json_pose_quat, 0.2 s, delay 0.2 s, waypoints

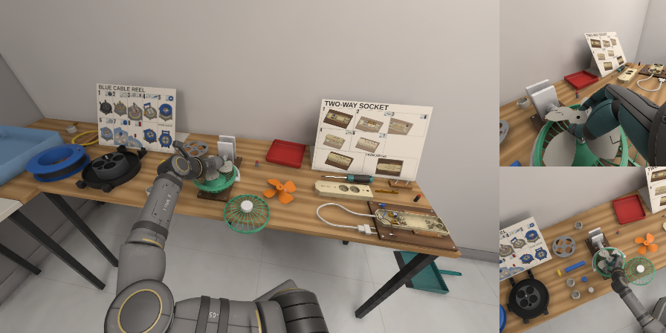R 580 -28 135, 72 -18 -67, -24 -97 -1, 15, tips 13 19 104, 12 57 105, 5 37 55. Base. Camera 15 120 600, 68 -35 -64, -46 -89 0
{"arm": {"position": [0.580, -0.028, 0.135], "rotation": [0.047, 0.906, -0.112, 0.406], "gripper": 0.015, "thumb": [0.013, 0.019, 0.104], "index": [0.012, 0.057, 0.105], "middle": [0.005, 0.037, 0.055]}, "base": [0.000, 0.000, 0.000]}

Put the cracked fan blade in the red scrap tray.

{"arm": {"position": [0.595, -0.128, 0.161], "rotation": [0.047, 0.906, -0.113, 0.406], "gripper": 0.001, "thumb": [0.013, 0.024, 0.104], "index": [0.013, 0.051, 0.104]}}
